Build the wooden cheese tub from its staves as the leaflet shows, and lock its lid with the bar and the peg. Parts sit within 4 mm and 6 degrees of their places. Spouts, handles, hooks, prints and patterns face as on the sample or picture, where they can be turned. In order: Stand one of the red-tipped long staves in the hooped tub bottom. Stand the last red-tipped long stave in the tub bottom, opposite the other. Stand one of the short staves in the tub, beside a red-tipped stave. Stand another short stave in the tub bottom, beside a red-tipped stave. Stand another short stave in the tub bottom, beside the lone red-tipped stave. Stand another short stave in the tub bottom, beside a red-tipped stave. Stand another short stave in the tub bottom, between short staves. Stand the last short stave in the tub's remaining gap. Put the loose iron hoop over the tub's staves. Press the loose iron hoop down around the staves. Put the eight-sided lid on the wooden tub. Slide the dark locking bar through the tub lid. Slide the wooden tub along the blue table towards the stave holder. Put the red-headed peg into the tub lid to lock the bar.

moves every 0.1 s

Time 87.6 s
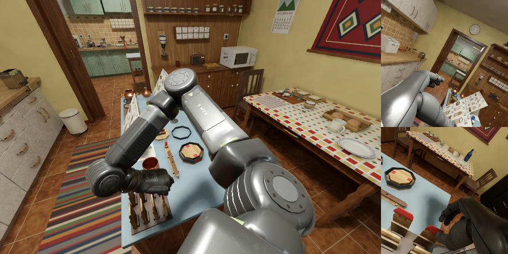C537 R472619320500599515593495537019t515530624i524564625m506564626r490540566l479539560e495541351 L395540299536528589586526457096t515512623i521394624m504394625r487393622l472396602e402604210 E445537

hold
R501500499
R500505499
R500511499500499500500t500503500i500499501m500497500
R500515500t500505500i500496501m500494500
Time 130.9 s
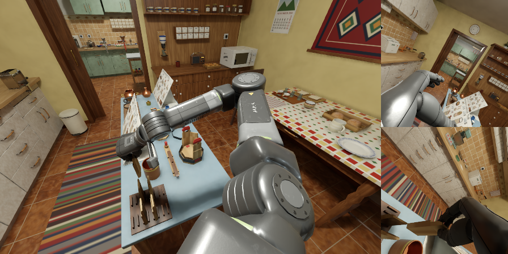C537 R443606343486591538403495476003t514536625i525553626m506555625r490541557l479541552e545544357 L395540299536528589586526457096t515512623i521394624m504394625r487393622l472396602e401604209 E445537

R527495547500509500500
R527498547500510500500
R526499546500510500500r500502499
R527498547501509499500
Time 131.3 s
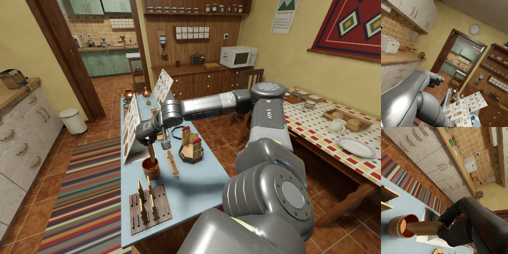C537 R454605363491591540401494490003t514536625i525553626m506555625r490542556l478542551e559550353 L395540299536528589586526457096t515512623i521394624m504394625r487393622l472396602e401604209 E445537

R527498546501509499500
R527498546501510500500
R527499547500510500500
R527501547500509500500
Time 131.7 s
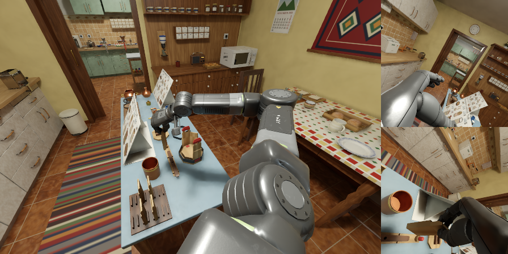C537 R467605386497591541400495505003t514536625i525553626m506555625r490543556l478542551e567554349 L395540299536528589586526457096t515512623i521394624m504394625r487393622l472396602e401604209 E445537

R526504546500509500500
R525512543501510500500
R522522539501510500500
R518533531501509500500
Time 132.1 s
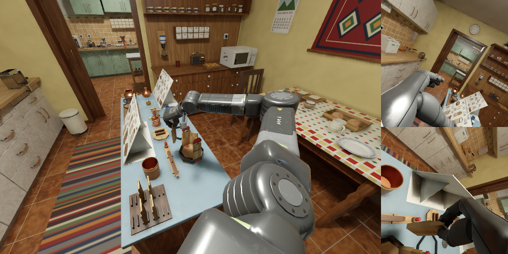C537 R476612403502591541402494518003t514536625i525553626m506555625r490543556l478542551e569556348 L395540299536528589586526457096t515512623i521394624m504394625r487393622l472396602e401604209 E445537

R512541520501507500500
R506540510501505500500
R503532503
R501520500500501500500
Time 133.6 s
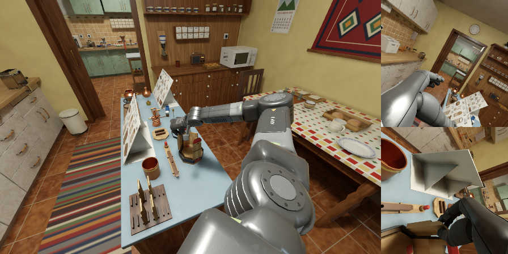C537 R482629407505591540405493530003t514536625i525553626m506555625r490543556l478542551e568557349 L395540299536528589586526457096t515512623i521394624m504394625r487393622l472396602e401604209 E445537

R508504497
R503505498500501501500t503514495m500493496
R500506499
R500508499
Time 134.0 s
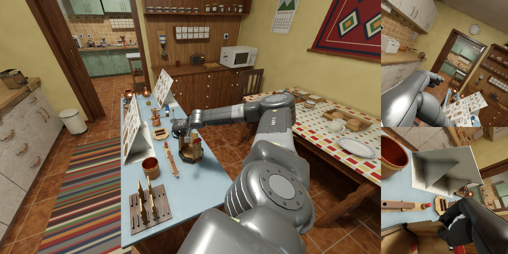C537 R485632407505592540406491532003t514536625i525553626m506555625r490543556l478542551e569558348 L395540299536528589586526457096t515512623i521394624m504394625r487393622l472396602e401604209 E445537

R500510499
R500512499
R499512499
R500512499
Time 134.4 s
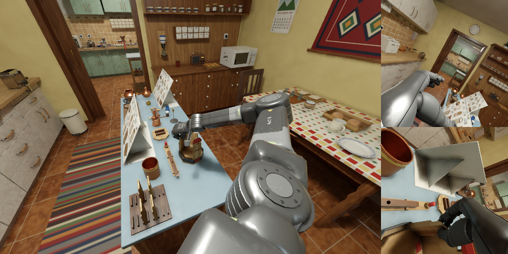C537 R484638407505592540406491532003t514536625i525553626m506555625r490543556l478542551e566558349 L395540299536528589586526457096t515512623i521394624m504394625r487393622l472396602e401604209 E445537

R499507498
R500502498
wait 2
Rt501508498i499496499m500497499
R500499499t499500500i500499500m500499500
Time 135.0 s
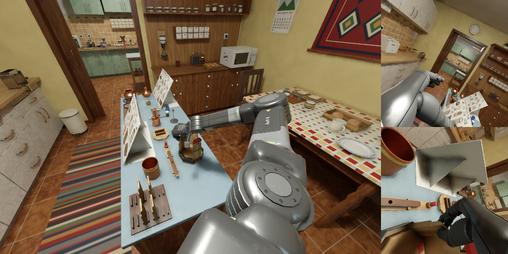C537 R484639407505592540406491532004t514536625i525553626m506555625r490543556l478542551e565558350 L395540299536528589586526457096t515512623i521394624m504394625r487393622l472396602e401604209 E445537

Rt500499500i500501500m500501500
Rt500499500i500502500m500502500
Rt500499499i500503499m500503499
Rt500498500i500503500m500503500
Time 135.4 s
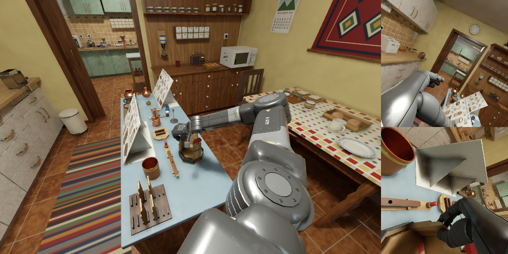C537 R484640407505592540406491532008t514534625i525555626m506557625r490543556l478542551e565558350 L395540299536528589586526457096t515512623i521394624m504394625r487393622l472396602e401604209 E445537

Rt501493500i500511500m500507500r500498504l500499503
Rt501495500i499509500r500499504
Rt501498500i499506499r500498507l501498506
Rl500499504
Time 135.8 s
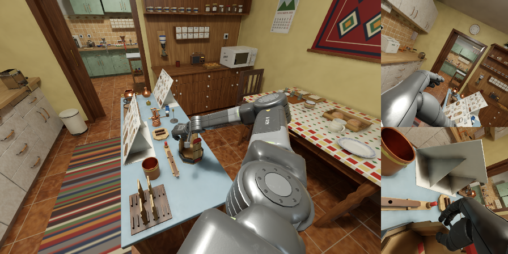C537 R484640407505592540406491532021t515529625i524564626m506564625r490541560l478540554e565558350 L395540299536528589586526457096t515512623i521394624m504394625r487393622l472396602e401604209 E445537

Rr500500504l500500502
Rr500500502l500500502
Rr500500502
R500498499
R500492499r500500502l501500502
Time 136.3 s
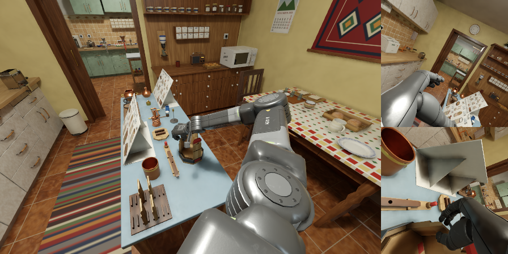C537 R484640407505592540406491532020t515529625i524564625m506564625r490541565l478539558e565558350 L395540299536528589586526457096t515512623i521394624m504394625r487393622l472396602e401604209 E445537

R500481499r500499501
R495474490500499500500
R487474474499496500500
R479480460497492500500
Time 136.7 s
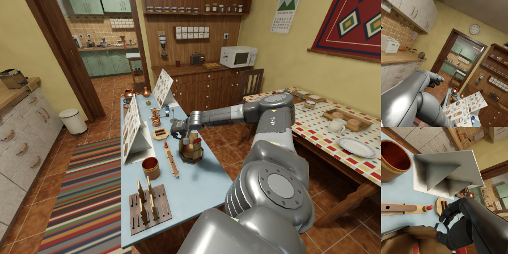C537 R482631402504592540405491530020t515529625i524564625m506564625r490540566l479539559e569558348 L395540299536528589586526457096t515512623i521394624m504394625r487393622l472396602e401604209 E445537

R475487453495487500500
R473494451494485500500
R472498450494484500500
R472499450494484500500
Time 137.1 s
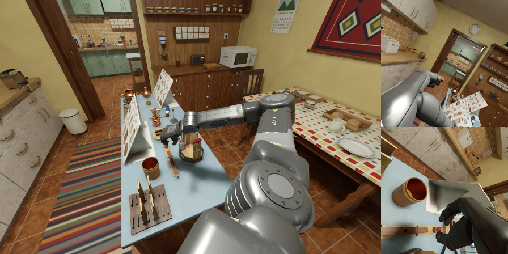C537 R471628383497594533401493511020t515529625i524564625m506564625r490540566l479539559e568557349 L395540299536528589586526457096t515512623i521394624m504394625r487393622l472396602e401604209 E445537

R472499450494484500500
R473499451494484500500
R473499451494484499500
R472499450494484498500e473494512
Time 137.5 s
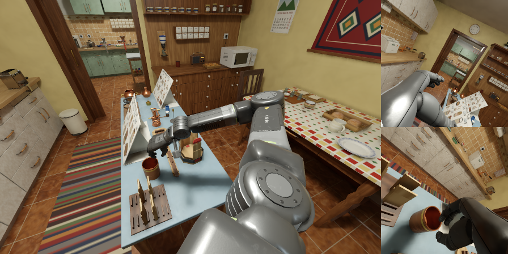C537 R460628363491597524401494489020t515529625i524564625m506564625r490540566l479539559e561557352 L395540299536528589586526457096t515512623i521394624m504394625r487393622l472396602e401604209 E445537

R472499449494484498500e468492512 Le502501503
R473500452494485498500
R474501453495486498500
R477502458496489499500
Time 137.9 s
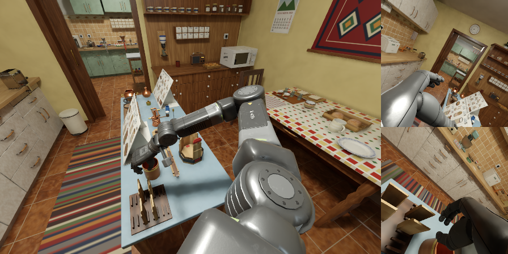C537 R449629342490599514405495468020t515530625i524564625m506564625r490540566l479539559e547554357 L395540299536528589586526457096t515512623i521394624m504394625r487393622l472396602e402604210 E445537

R483505468498493500500
R490505480499497500500
R495502491
hold
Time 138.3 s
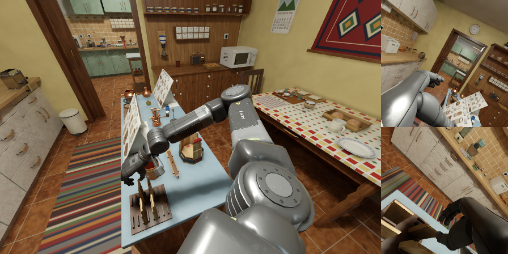C537 R444631333490599511408495462020t515530625i524564625m506564625r490540566l479539560e539555358 L395540299536528589586526457096t515512623i521394624m504394625r487393622l472396602e402604210 E445537

hold
hold
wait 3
R501499499
hold
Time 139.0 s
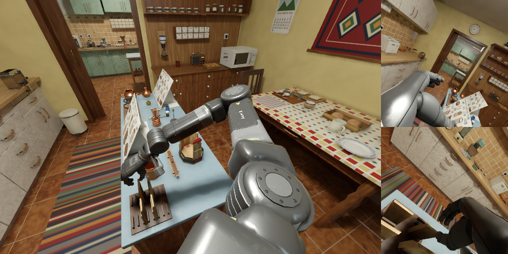C537 R443631333490599511408495462020t515530625i524564625m506564625r490540566l479539560e539555358 L395540299536528589586526457096t515512623i521394624m504394625r487393622l472396602e402604210 E445537

hold
hold
R500505498
R501511498t500504500i500498500m500497500
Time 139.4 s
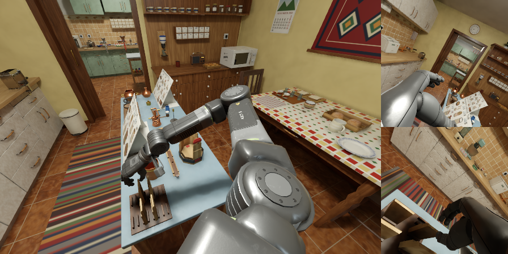C537 R444633333490599511408495462020t515530625i524564625m506564625r490540566l479539560e539555358 L395540299536528589586526457096t515512623i521394624m504394625r487393622l472396602e402604210 E445537

R501516498t500506500i500495500m500495500e494503501
R501517498t500506500m500495500
R501515498500499500500t500506500i500495500m500495500
R501513498t500506500i500495500m500495500
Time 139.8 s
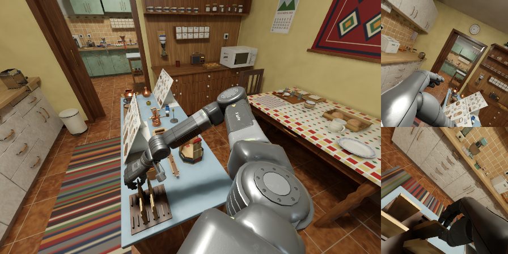C537 R444639333490599511408495461007t515536625i524559625m506558625r490540566l479539560e537557359 L395540299536528589586526457096t515512623i521394624m504394625r487393622l472396602e402604210 E445537

R501507499t500505500i500495500m500495500
Rt500501499m500500499
Rt501507497i499498499m500498498
Rt501512495i499497498m499496497r500500498l500500498
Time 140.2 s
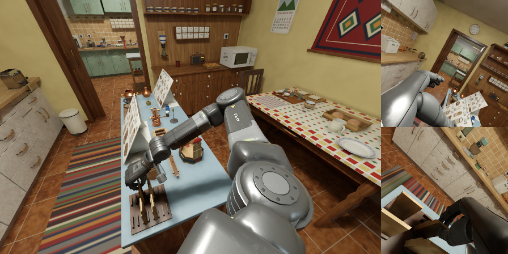C537 R444641333490599511408495461005t515537625i524557626m507557625r490540566l479539559e536558359 L395540299536528589586526457096t515512623i521394624m504394625r487393622l472396602e402604210 E445537

Rt502516495i499495498m499494498r500500497
R500493498t501514496i499494498l501500497
R500484498t501513496r500500497
R500471499m500493497r500500497l501500498
